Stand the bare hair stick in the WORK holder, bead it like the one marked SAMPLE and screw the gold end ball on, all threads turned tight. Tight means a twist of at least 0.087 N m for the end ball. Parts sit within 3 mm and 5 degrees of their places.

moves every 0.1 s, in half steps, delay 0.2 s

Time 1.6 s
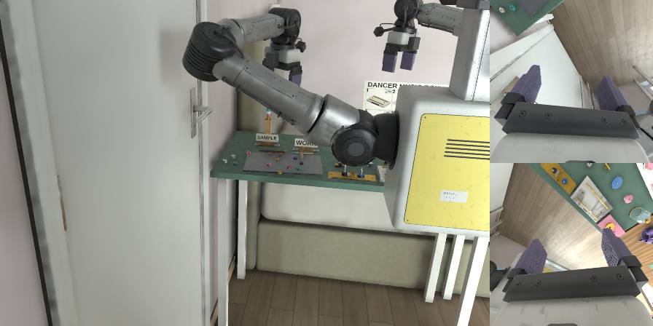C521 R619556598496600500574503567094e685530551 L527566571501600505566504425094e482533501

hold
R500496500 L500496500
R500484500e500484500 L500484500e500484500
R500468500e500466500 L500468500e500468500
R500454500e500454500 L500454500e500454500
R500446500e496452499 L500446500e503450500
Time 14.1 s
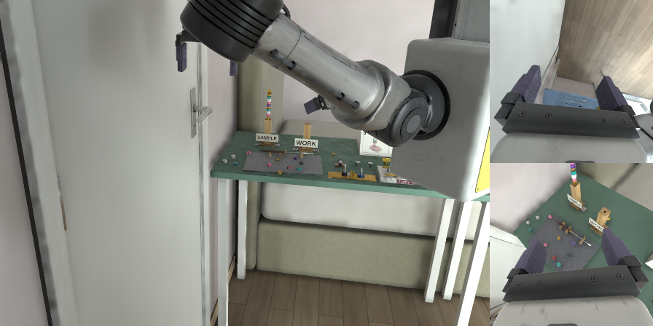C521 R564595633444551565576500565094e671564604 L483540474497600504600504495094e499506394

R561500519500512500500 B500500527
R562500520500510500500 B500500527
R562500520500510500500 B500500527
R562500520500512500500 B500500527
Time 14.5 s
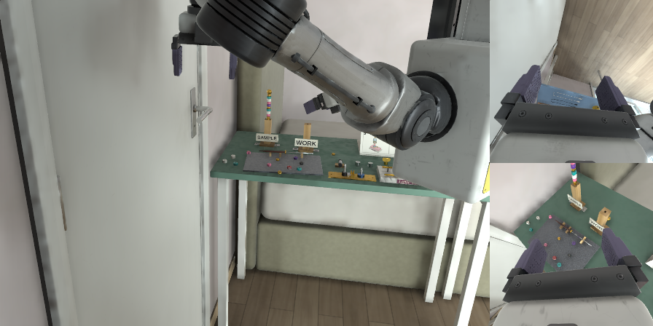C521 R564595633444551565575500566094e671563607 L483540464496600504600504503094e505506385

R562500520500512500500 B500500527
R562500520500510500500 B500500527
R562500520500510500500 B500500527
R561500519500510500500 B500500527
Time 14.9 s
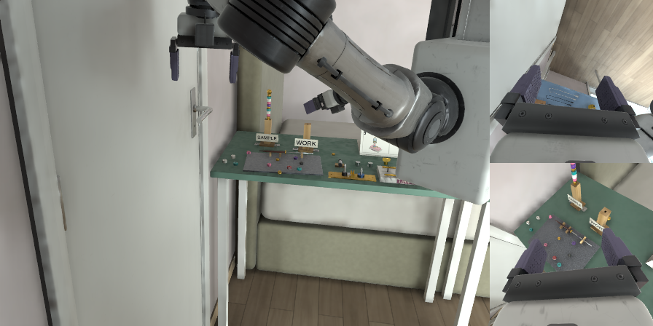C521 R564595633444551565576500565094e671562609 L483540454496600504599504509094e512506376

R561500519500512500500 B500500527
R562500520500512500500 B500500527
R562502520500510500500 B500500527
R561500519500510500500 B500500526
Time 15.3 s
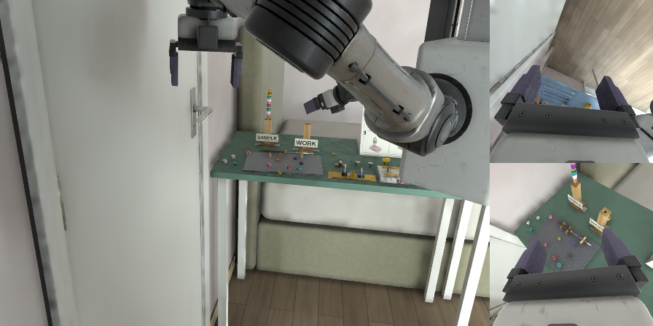C521 R564595633444551565576500565094e670561611 L485540444496600504598504517094e520506368

R561500519500510500500 B500500526
R561500519501512499500 B500500527
R561500519501512499500 B500500527
R559500521500510500500 B500500526
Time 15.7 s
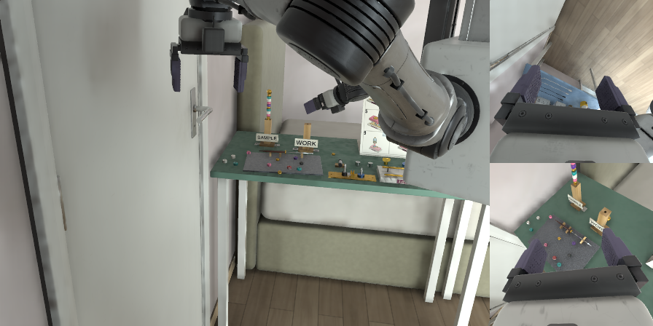C521 R564595633444551565576500565094e670559613 L487540433496600503597504525094e528506361

R559500521499510499500 B500500526
R561500519499510499500 B500500526
R559500518500510500500 B500500526
R558500519500510500500 B500500525
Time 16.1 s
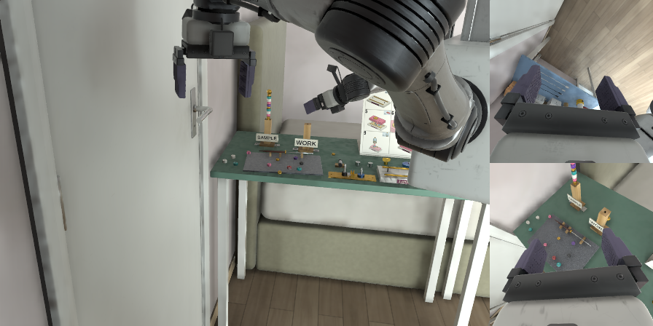C521 R564595633444552565575500566094e669557614 L490540423495600503595504532094e536506354

R558500519500510500500 B500500525
R558500519500510500500 B500500526
R556500518500510500500 B500500525
R556500518500510500500 B500500525
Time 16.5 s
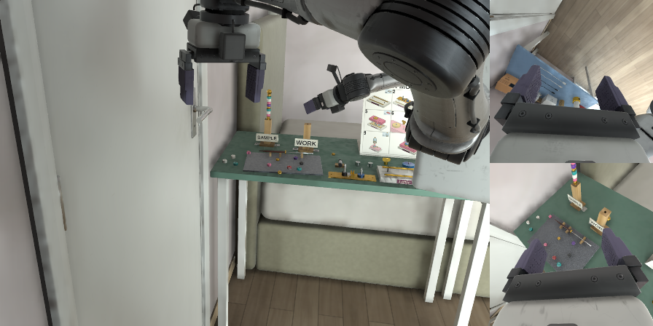C521 R564595633444552565575500566094e669554614 L494540414495600502592504539094e545506348

R556500518500510500500 B500500524
R556502518500510500500 B500500525
R556500518500510500500 B500500524
R555500517500510500500 B500500524
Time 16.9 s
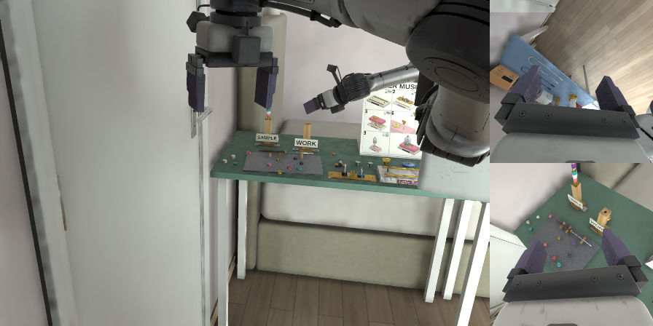C521 R564595633444551565575500566094e668551615 L498540405495600502589504545094e554506343

R554500518500510500500 B500500523
R552500517500510500500 B500500523
R552500517500510500500e540490482 B500500523
R552500517500510500500 B500500523
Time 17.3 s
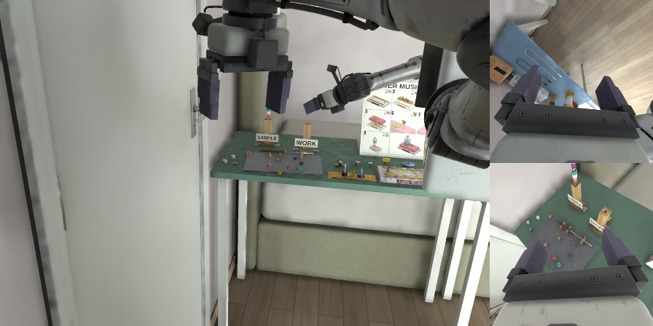C521 R564595632444551565576500565094e667547614 L504540396495600502585504552094e563506339

R552500517500508500500 B500500523
R549500517500508500500 B500500522
R549500517500508500500 B500500522
R548500516500508500500 B500500521
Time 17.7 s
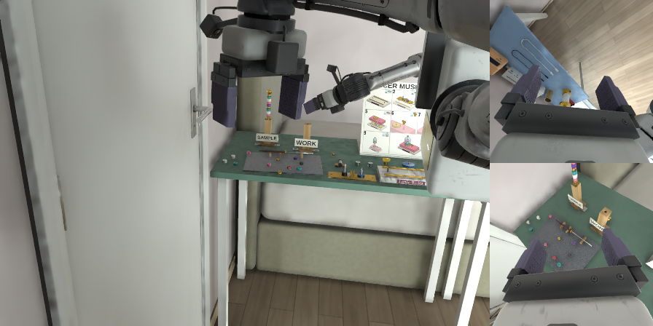C521 R563595632444551565575500566094e666544613 L508540389495600501582504557094e571506335

R549500517500510500500 B500500521
R548500516500510500500 B500500520
R546500514500508500500e534492480 B500500520
R543500514500506500500 B500500520
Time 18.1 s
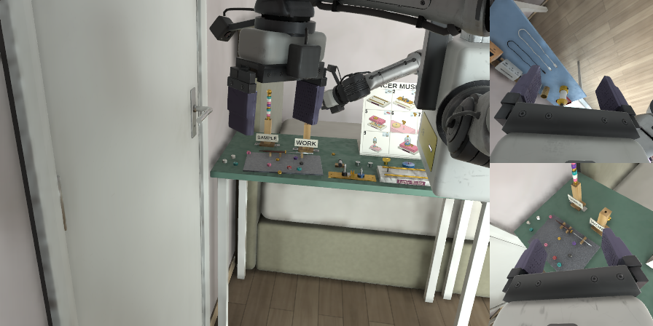C521 R564595633444551565576500565094e665541612 L513540383495600501579504562094e580506333

R543500514500508500500 B500500520
R543500514501508499500 B500500519
R543500514500508500500 B500500518
R541500515500508500500 B500500518
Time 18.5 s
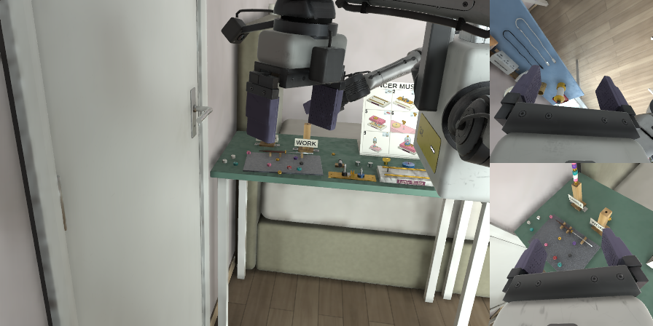C521 R563595632444551565575500566094e664538611 L519540376495600501574504567094e587506331

R539500513500506500500 B500500518
R539500513500506500500e530492481 B500500517
R539500513500508500500e533496481 B500500516
R538500512500508500500 B500500516
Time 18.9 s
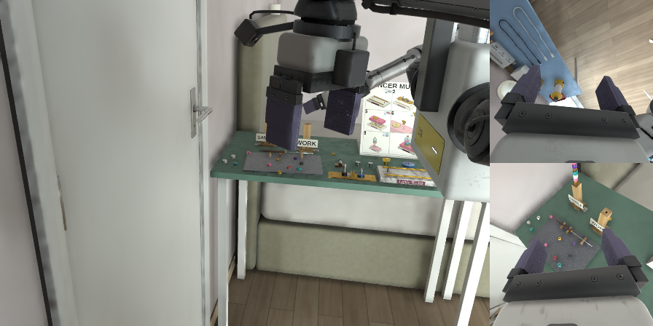C521 R563595633444551565575500566094e663536609 L523540372495600500571504570094e594506329

R536500511500506500500 B500500516
R535498512500506500500 B500500516
R533500511500506500500 B500500515
R533500511500506500500 B500500515
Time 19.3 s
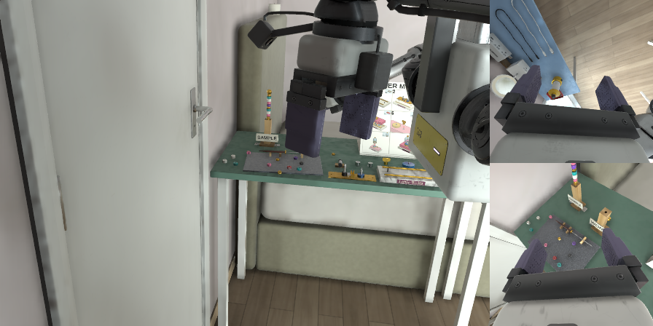C521 R563595632444551565576500566094e662534607 L528540367495600500568504573094e601506328

R533502511500506500500 B500500514
R530500511 B500500513
R529500510500504500500e522498485 B500500513
R529500510500506500500e523498486 B500500512
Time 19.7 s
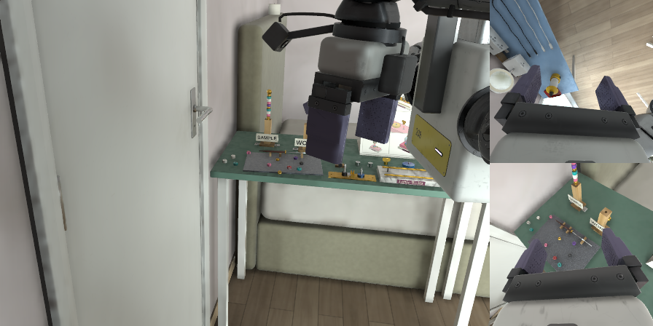C521 R563595632443551565575500566094e661532606 L532540363494600500565504576094e607506328

R527500508500506500500e520498486 B500500512
R526500510500504500500e515494486 B500500511
R525500508500504500500e518498486 B500500511
R522500509500504500500 B500500510
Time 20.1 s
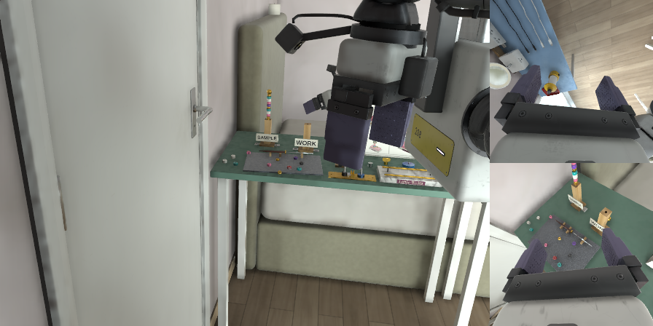C521 R563595632444551565575500566094e661532604 L536540360495600500562504578094e612506327

R520500507500504500500 B500500510
R522500509500504500500 B500500510
R520500507500504500500 B500500509
R519500506 B500500508
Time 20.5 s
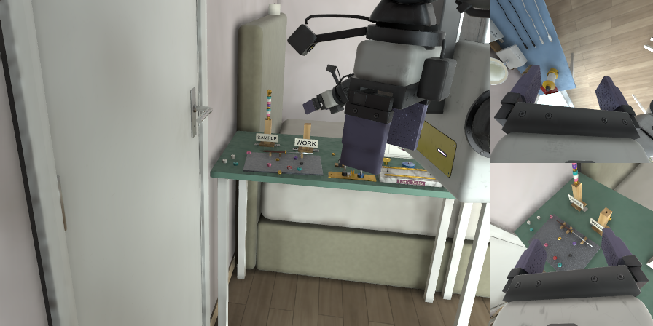C521 R563595632444551565575500566094e660531603 L539540358495600500560504580094e616506327

R517500505500502500500 B500500507
R517500505500504500500 B500500507
R514500505 B500500507
R512500505500502500500 B500500506
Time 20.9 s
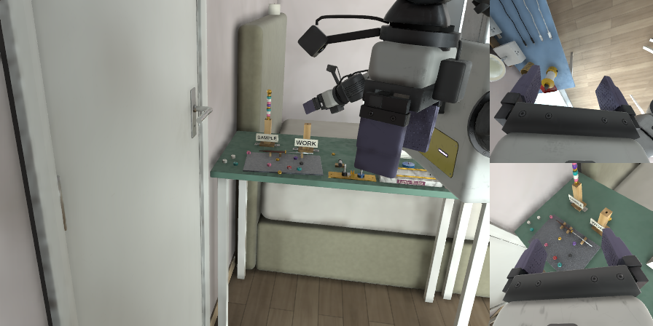C521 R563595632444551565575500566094e660530602 L541540356495600499558504581094e619506327

R512500505 B500500505
R510500504500502500500 B500500504
R510500504 B500500504
R509500502500502500500 B500500504
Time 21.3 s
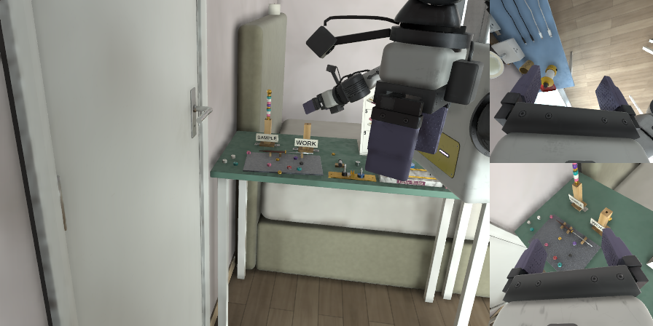C521 R563595632443551565575500566094e660529601 L543540355495600499557504582094e621506327

R506500502 B500500503
R504500501 B500500502
B500500502
R504500501
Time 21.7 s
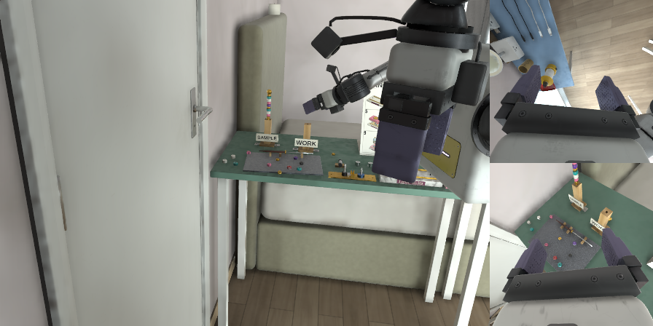C521 R563595632443551565575500566094e659529601 L544540354495600499556504583094e622506327

hold
R501500501500502500500
hold
hold
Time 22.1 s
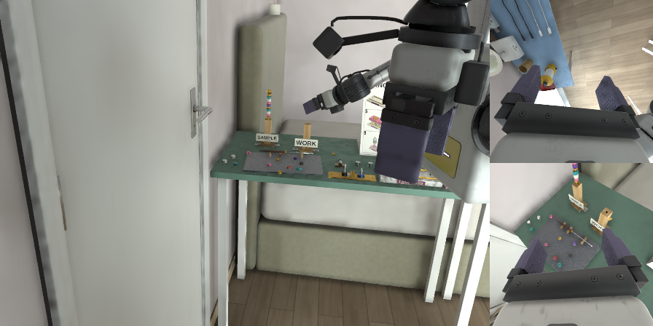C521 R563595632444551565575500566094e659529601 L544540354495600499556504583094e623506327

hold
R498510506493508505460
R492520512486518506460
R490528515481524510460
R488528516478528510500
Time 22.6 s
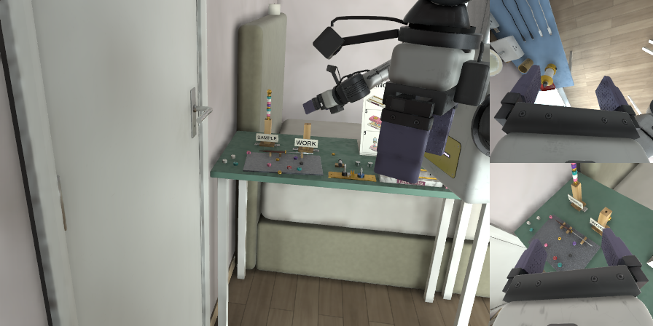C521 R563597634446553566579505561094e658531602 L544540354495600499556504583094e623506327

R491526516477528511460
R491524516478528513460e480526517
R492524515478530513462e484528515
R492522512477530511500e482526514
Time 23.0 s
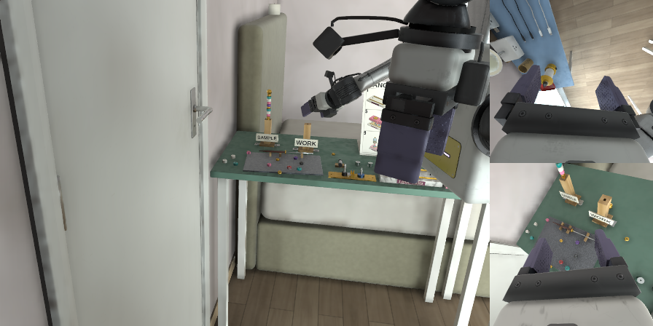C521 R560602637455559567588520542059e653536606 L544540354495600499556504583094e623506327

R494520513477528511500
R494518513478528510500
R492518512478528510500
R492518509477528511500
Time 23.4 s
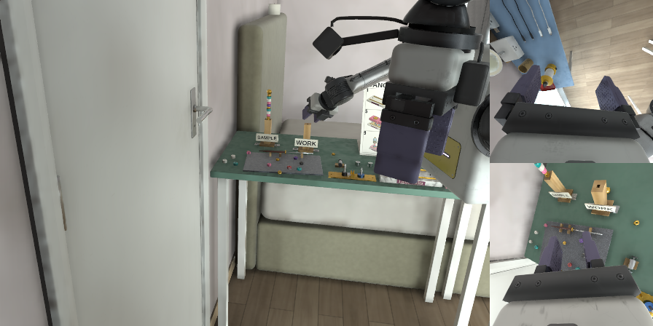C521 R559606639462566565592532521030e649540609 L544540354495600499556504583094e623506327

R494518510478528513500
R494516510478528513500e485522508
R492516509477528511500e488520508
R495516509477528511500e489516506
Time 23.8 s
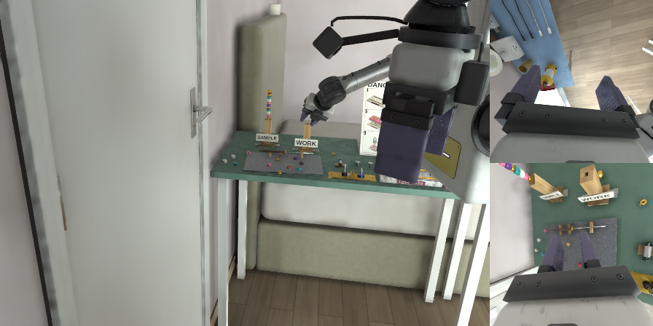C521 R557611642470574560591542493030e646544611 L544540354495600499556504583094e623506327

R495516509478530510500e492516506
R495514509478530510500
R493512507477528511500
R493512507478528513500
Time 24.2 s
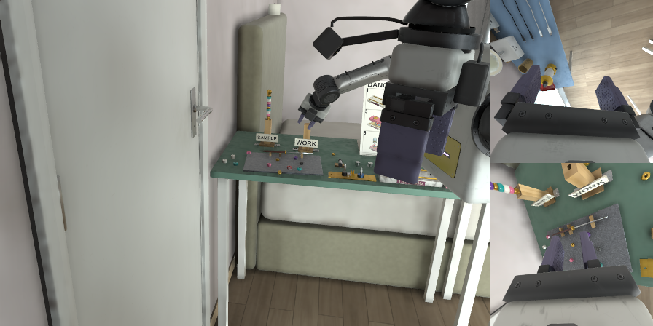C521 R556614643475581554584545471030e643547612 L544540354495600499556504583094e623506327

R493514507478528513500
R492516509477528511500
R491514508477528511500e489518504
R492514506478528513500e489522504
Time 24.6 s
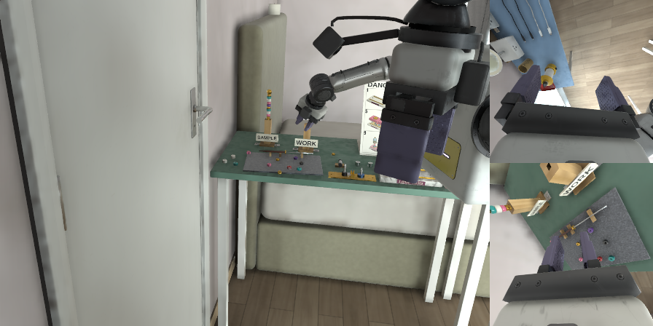C521 R555616645478587545572545447030e641549613 L544540354495600499556504583094e623506327

R493514507478528513500
R493516507478528510500
R492514509478528510500
R491514508477528511500
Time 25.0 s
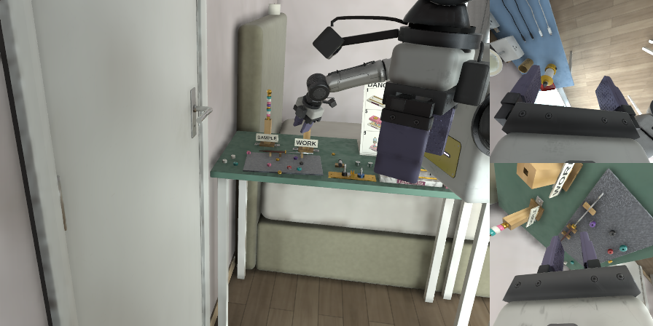C521 R553619647478591534555540427030e639553614 L544540354495600499556504583094e623506327

R492514506478530513500
R493516507478530513500e493516502
R492518506477528511500e494522500
R492518506477528511500
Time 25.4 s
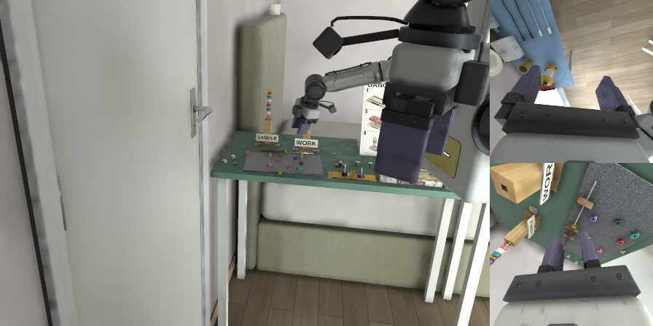C521 R552622648477594524535531411030e637555615 L544540354495600499556504583094e623506327

R492518506478528513500
R495522506479528511500
R493524505478528510500
R492526503477528511500
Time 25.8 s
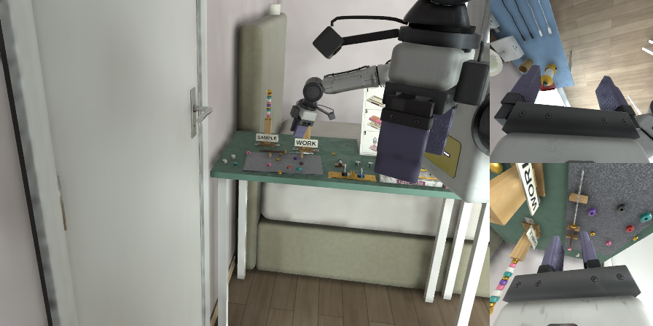C521 R550626650473595513514518403030e635559615 L544540354495600499556504583094e623506327

R495526503479524511500
R499526501485520508500
R500518500492512503500
hold
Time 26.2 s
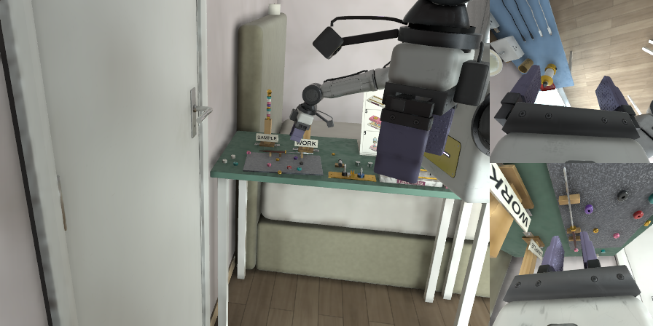C521 R549632650467594504494503400030e634562615 L544540354495600499556504583094e623506327

R500502500499500501500
hold
hold
hold
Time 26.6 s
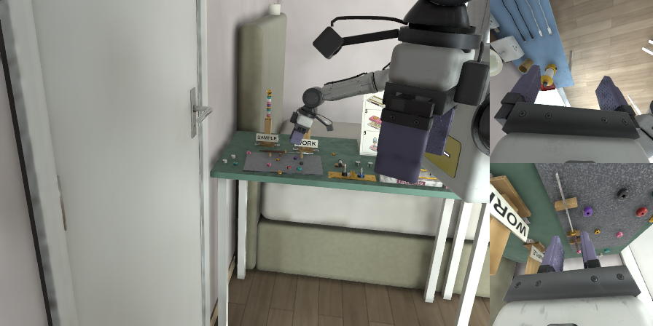C521 R549634650466594503491500400030e633562615 L544540354495600499556504583094e623506327

R500516500
R500534500e492514501
R499546499
R500548497
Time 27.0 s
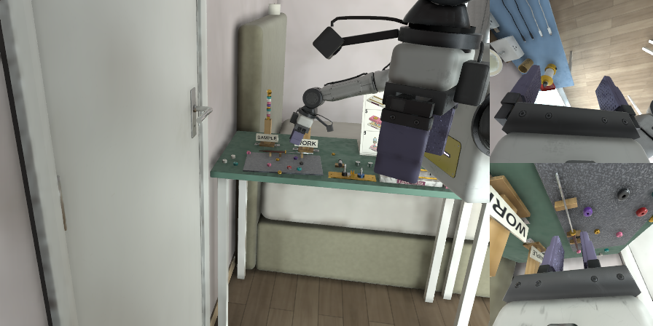C521 R549637650466594503491500400030e632563615 L544540354495600499556504583094e623506327

R500540500
R501528501
R500514500
hold
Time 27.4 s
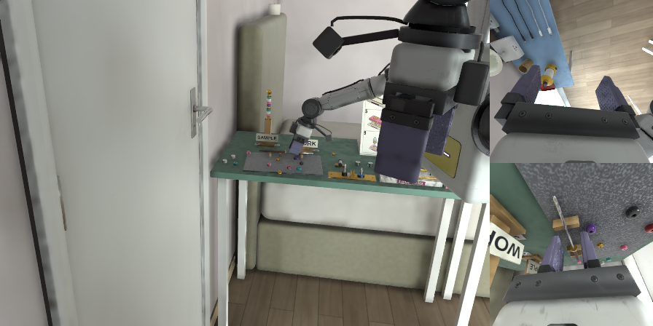C521 R549645650466594503491500400030e630565616 L544540354495600499556504583094e623506327

hold
R500500500500500500470
hold
hold
hold
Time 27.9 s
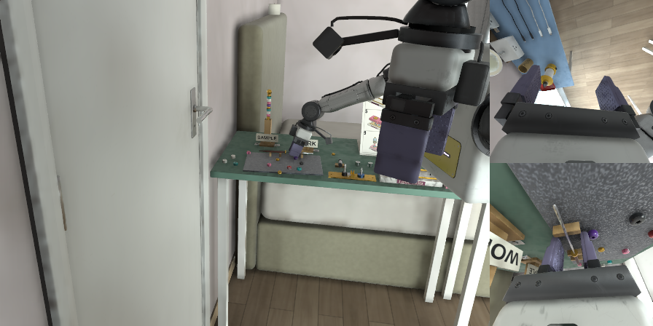C521 R548646650466594503491500400030e629565616 L544540354495600499556504583094e623506327

hold
hold
hold
hold
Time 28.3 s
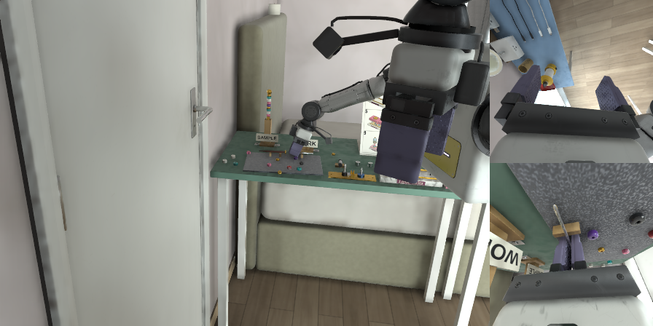C521 R548646650466594503491500400003e629565616 L544540354495600499556504583094e623506327

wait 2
R501482501507494493500
R503464503512488484500
R503454505516482479500
R503454505517480478500
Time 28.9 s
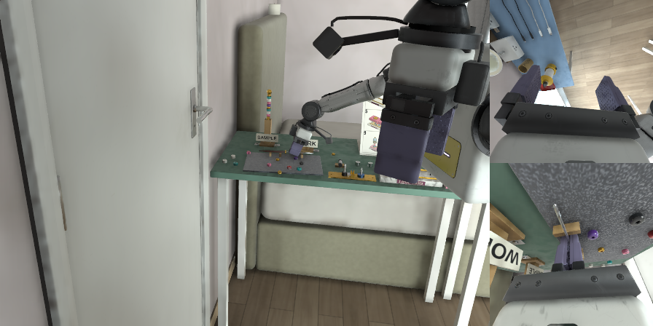C521 R549643650469595505494503400002e629563616 L544540354495600499556504583094e623506327

R504456504518480476500
R505460507520480475500e488484505
R503464508520480475500
R503464508517478475500
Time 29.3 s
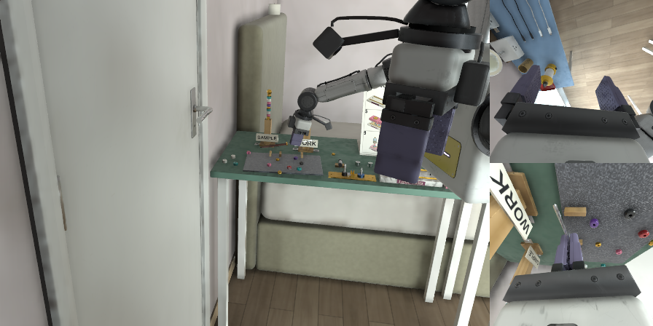C521 R550634651484598513509515402002e627557618 L544540354495600499556504583094e623506327

R503464508517478475500
R503466508518480476500
R502468507520480475500
R503468508520480475500
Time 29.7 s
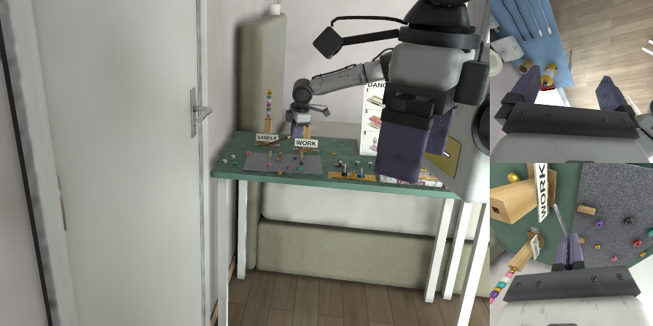C521 R550626653498597525528524407002e624554618 L544540354495600499556504583094e623506327

R503466508518478476500
R503468508518478476500
R503468508520480475500
R501468508520480475500
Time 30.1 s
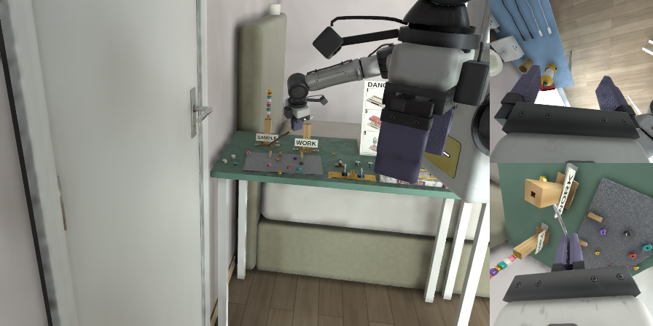C521 R551620655510592538546530416002e622551619 L544540354495600499556504583094e623506327

R502468510518480476500e489498501
R502468510517480475500
R503466508518480476500
R501466508520478475500
